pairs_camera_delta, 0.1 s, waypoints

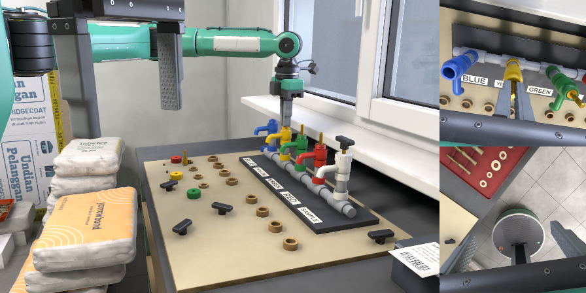R -75 -34 330, 2 96 28, -41 26 -87, 110. L 186 -71 1060, 1 96 28, 28 26 -92, 7. Base. Camera 403, -2 -96 -28

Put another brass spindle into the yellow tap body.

R: position x=+2 y=+0 z=+1 | L: position x=+1 y=+2 z=+1 rotation rx=+0.4 ry=+0.6 rz=-0.1 grip=+9 | base forward=+0 left=+0 turn_left=-0.1
